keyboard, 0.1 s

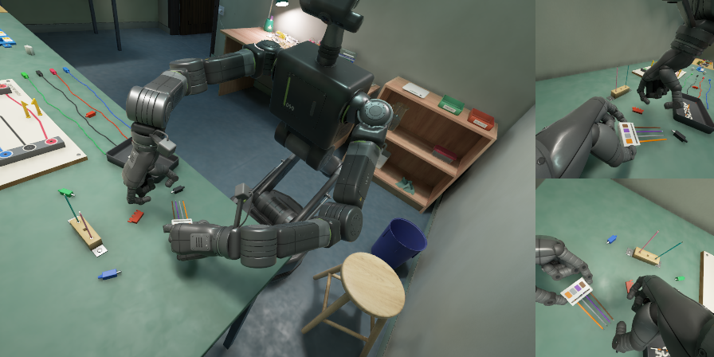R -143 524 451, 44 87 20, -69 48 -54, 27, tips 16 18 107, 16 76 108, 6 44 74, -10 40 66, -22 39 60. L -73 539 378, -31 68 66, 93 7 37, 27, tips 13 -17 124, 15 -73 126, 7 -45 62, -10 -44 55, -22 -42 51. Base. Camera 597, 16 66 73, 97 -24 0

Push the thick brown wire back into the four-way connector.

R> a3 f1 s2 q2 j3 L> a1 f2 s4 i1 l1 x15
